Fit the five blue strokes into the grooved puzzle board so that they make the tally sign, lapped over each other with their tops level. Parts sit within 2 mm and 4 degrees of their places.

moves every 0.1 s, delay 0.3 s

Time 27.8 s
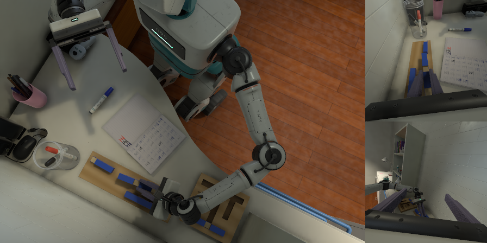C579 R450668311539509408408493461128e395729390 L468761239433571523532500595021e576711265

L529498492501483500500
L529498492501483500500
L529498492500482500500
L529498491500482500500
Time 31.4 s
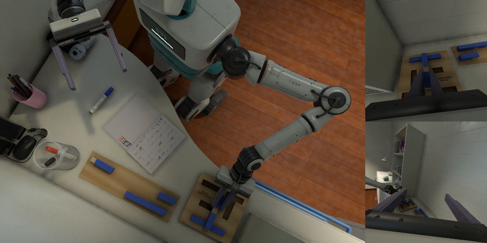C579 R450668311538509408408493461128e395729390 L538765219468571437411500545021e618699304

L500504500
L500504500
L500505500
L500505500
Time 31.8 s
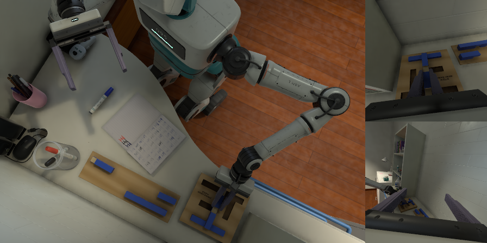C579 R450668311538509408408493461128e395729390 L538767219468571437411500545021e618700304

L500503500
L500501500
hold
hold
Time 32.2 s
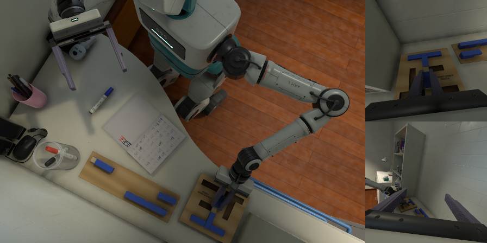C579 R450668311538509408408493461128e395729390 L538769219468571437411500545021e618700303

L500501500500500500515
hold
hold
hold
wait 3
